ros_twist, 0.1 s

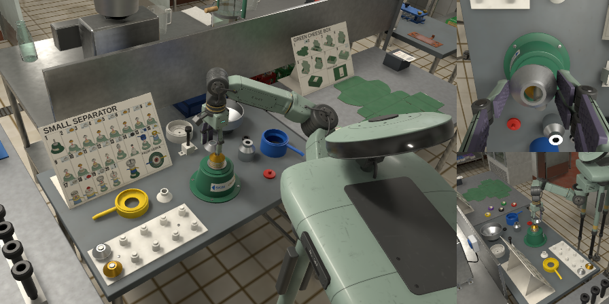R 647 223 227, -1 1 -100, 92 38 -1, 56. Base. Camera -403 522 1130, 72 -25 -65, -26 -96 8

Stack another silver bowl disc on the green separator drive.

twist: {linear: {x: 0.066, y: -0.081, z: 0.007}, angular: {x: 0.00, y: 0.00, z: 0.00}}
gripper: {position: 0.054}
cmd_vel: {linear: {x: 0.000, y: 0.000}, angular: {z: 0.00}}
